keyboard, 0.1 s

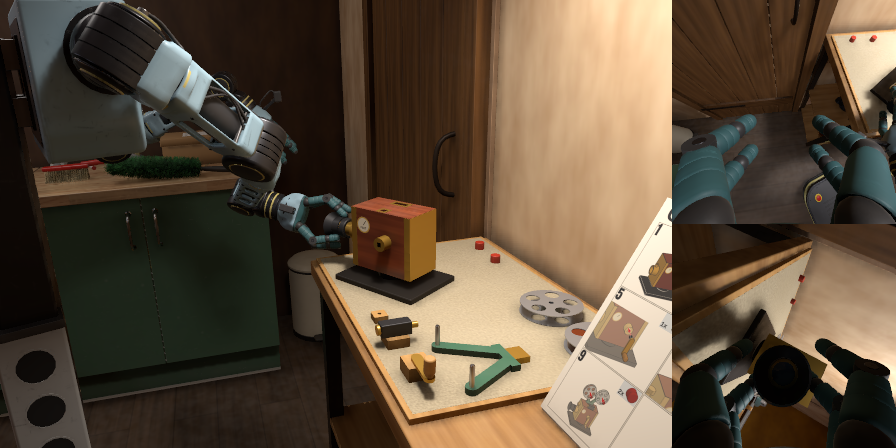R -11 366 1121, 92 25 -29, 35 -88 34, 64, tips 19 -40 131, 19 40 131, -19 25 132, -19 -26 132. L -135 248 1381, 64 76 6, 11 -1 -99, 57, tips 19 37 131, 19 -37 131, -19 -37 131, -19 37 131. Base. Camera 456, -1 31 95, 100 5 0

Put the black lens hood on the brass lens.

R> d2 s1
